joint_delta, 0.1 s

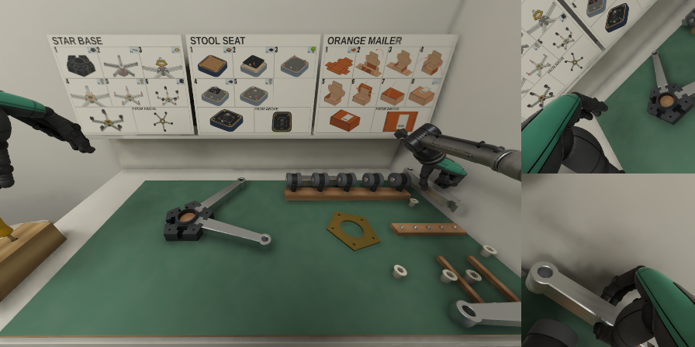R joints 111 38 -122 37 68 -80 94, 657 -570 80, 0 -17 -99, 0 -99 17, 25, tips 15 25 124, 24 65 125, 7 65 125, -10 40 59, -21 40 54. L joints 135 88 -87 113 96 -86 16, 457 363 285, 0 -1 -100, -98 20 0, 96, tips 15 12 123, 21 -106 124, 4 -106 125, -13 -107 122, -28 -104 102. Torso joints 169. Base. Head 0 20. Camera 194 0 431, 84 0 -54, 0 -100 0

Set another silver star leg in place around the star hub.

R503499502501499496498485t502522494i499490497m499489495r500501498l500500499 L500501500500500501500500 B500500500
